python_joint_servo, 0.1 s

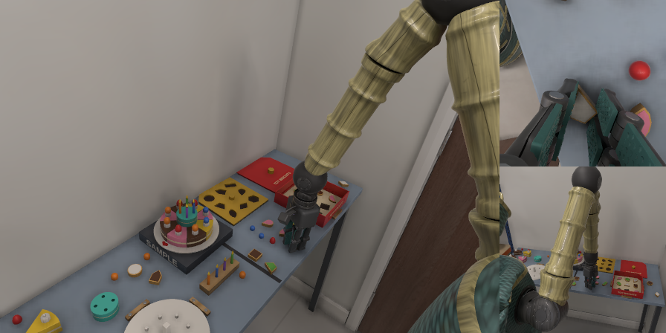R joints 150 7 -3 133 -17 -17 126, 531 -275 25, 0 0 -100, 90 -44 0, 22. Torso joints 510. Base. Camera 224 387 714, 51 -67 -53, -75 -65 10
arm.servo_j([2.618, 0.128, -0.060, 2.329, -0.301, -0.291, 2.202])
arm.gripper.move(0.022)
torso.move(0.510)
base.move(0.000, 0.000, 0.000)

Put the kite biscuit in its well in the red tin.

arm.servo_j([2.644, 0.137, -0.065, 2.329, -0.305, -0.315, 2.184])
arm.gripper.move(0.001)
